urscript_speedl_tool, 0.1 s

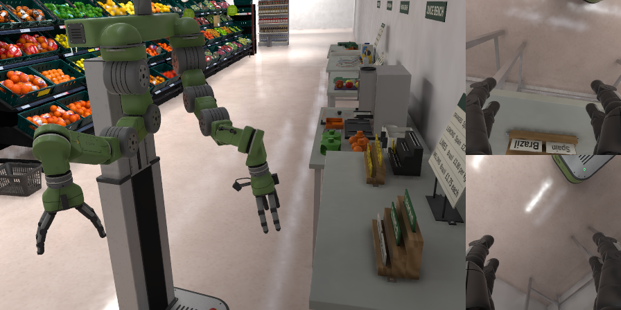R -434 535 912, 0 100 0, 89 0 46, 126, tips 18 -74 147, 18 74 147, -18 74 147, -18 -74 147. L 93 618 1137, 22 97 -2, 9 0 100, 126, tips 18 71 147, 18 -71 147, -18 -71 147, -18 71 147. Base. Camera 1601, -2 34 94, 100 4 0

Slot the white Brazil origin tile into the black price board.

speedl(in_tool([0.000, 0.000, 0.000, 0.00, 0.00, 0.00]), a=5) # right
rq_move(0) # right
set_thumb([0.000, 0.000, 0.000]) # right
set_index([0.000, 0.000, 0.000]) # right
set_middle([0.000, 0.000, 0.000]) # right
set_ring([0.000, 0.000, 0.000]) # right
speedl(in_tool([0.003, 0.000, -0.002, 0.00, 0.00, 0.00]), a=5) # left
rq_move(1) # left
set_thumb([0.000, 0.000, 0.000]) # left
set_index([0.000, 0.000, 0.000]) # left
set_middle([0.000, 0.000, 0.000]) # left
set_ring([0.000, 0.000, 0.000]) # left
set_base([0.010, 0.005, -0.01])
